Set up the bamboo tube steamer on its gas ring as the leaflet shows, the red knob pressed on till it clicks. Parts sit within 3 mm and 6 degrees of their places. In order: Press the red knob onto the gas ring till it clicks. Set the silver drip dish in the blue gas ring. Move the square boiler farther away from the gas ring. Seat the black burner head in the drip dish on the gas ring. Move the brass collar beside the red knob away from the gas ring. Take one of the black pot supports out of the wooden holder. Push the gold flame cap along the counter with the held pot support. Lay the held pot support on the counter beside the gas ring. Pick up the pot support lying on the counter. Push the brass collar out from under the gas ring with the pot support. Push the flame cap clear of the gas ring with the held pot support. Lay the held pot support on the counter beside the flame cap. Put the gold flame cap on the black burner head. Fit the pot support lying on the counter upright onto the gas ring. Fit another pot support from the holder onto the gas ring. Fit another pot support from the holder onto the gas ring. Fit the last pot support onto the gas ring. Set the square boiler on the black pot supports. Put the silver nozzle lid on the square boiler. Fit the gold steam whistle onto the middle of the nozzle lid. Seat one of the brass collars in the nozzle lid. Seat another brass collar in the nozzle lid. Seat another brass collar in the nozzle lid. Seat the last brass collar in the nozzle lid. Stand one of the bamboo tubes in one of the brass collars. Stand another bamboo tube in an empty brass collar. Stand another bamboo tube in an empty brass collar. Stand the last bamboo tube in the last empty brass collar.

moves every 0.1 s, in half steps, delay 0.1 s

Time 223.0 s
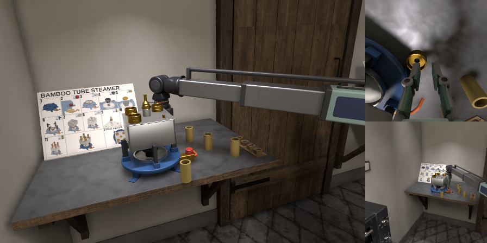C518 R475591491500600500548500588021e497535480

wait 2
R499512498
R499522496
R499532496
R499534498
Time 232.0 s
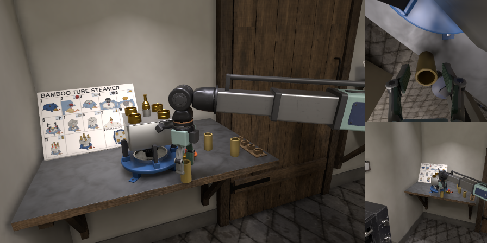C518 R498591423500600500548500588058e522536418

R500500500501500502460
R500500500501500502460
R500500500500500500460
R500500500500500500460
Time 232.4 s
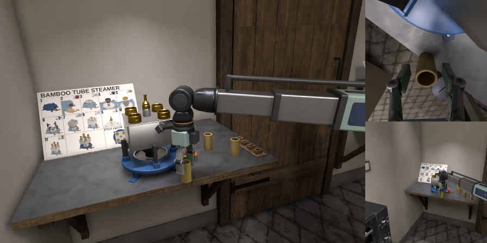C518 R498592423500600500548500588040e522537418

R500500500500500500490
R500500500500500500490
R500500500500500500490
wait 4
R500482500
R500458500
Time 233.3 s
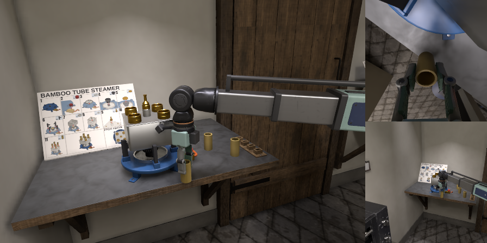C518 R498592423500600500548500588035e522536418

R500426500
R499402503
R495384504
R493376504
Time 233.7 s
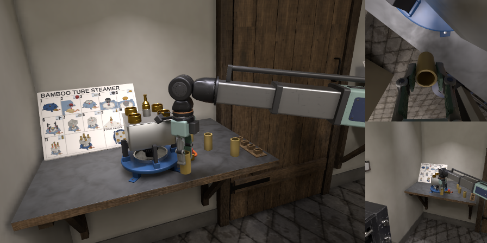C518 R498579423500600500548500588035e522523419

R489372504
R484372508
R476372510
R469374515
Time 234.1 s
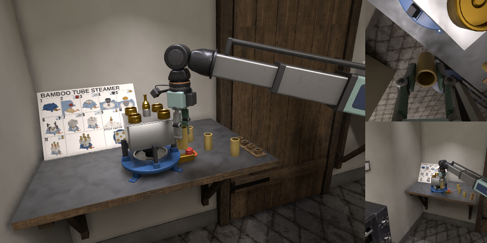C518 R496559424499600500548500588035e520508419

R456380519
R441390527
R421414536
R403436544
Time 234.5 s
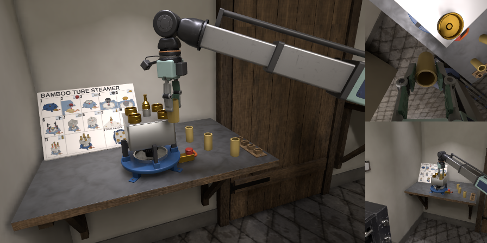C518 R487536428500600500548500588035e509486424

R391462552
R387478558
R389488566
R395492576
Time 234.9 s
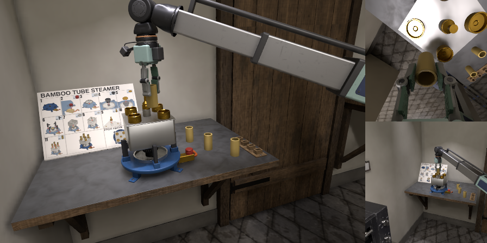C518 R469529437500600500548500588035e489480433

R410494588
R426498598
R445510591
R461524577
